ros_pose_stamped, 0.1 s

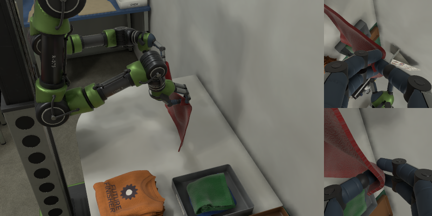R 451 -186 321, 77 8 -64, 64 -19 75, 0, tips 0 -5 141, 12 7 144, -12 6 144. L 451 76 326, 41 -80 -44, 58 -14 80, 0, tips 0 1 144, 12 -3 146, -12 -5 146. Base. Camera 62 -1128 1152, 23 72 -65, 95 -30 0
right_pose: {position: {x: 0.4506, y: -0.1862, z: 0.3210}, orientation: {x: 0.686, y: 0.590, z: 0.349, w: 0.244}}
right_gripper: {position: 0.0000}
right_thumb: {thumb_x: 0.0000, thumb_y: -0.0048, thumb_z: 0.1412}
right_index: {index_x: 0.0115, index_y: 0.0071, index_z: 0.1436}
right_middle: {middle_x: -0.0115, middle_y: 0.0061, middle_z: 0.1437}
left_pose: {position: {x: 0.4507, y: 0.0759, z: 0.3261}, orientation: {x: 0.754, y: 0.386, z: 0.001, w: 0.531}}
left_gripper: {position: 0.0000}
left_thumb: {thumb_x: 0.0000, thumb_y: 0.0015, thumb_z: 0.1444}
left_index: {index_x: 0.0115, index_y: -0.0034, index_z: 0.1459}
left_middle: {middle_x: -0.0115, middle_y: -0.0045, middle_z: 0.1464}
base: {forward: 0.0000, left: 0.0000, turn_left: 0.000}

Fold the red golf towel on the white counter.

right_pose: {position: {x: 0.4504, y: -0.1881, z: 0.3227}, orientation: {x: 0.682, y: 0.594, z: 0.347, w: 0.248}}
right_thumb: {thumb_x: 0.0000, thumb_y: 0.0155, thumb_z: 0.1283}
right_index: {index_x: 0.0115, index_y: -0.0102, index_z: 0.1351}
right_middle: {middle_x: -0.0115, middle_y: -0.0104, middle_z: 0.1353}
left_pose: {position: {x: 0.4509, y: 0.0740, z: 0.3242}, orientation: {x: 0.744, y: 0.394, z: 0.000, w: 0.540}}
left_thumb: {thumb_x: 0.0000, thumb_y: -0.0272, thumb_z: 0.1240}
left_index: {index_x: 0.0115, index_y: 0.0199, index_z: 0.1324}
left_middle: {middle_x: -0.0115, middle_y: 0.0193, middle_z: 0.1324}
base: {forward: 0.0000, left: -0.0001, turn_left: 0.000}
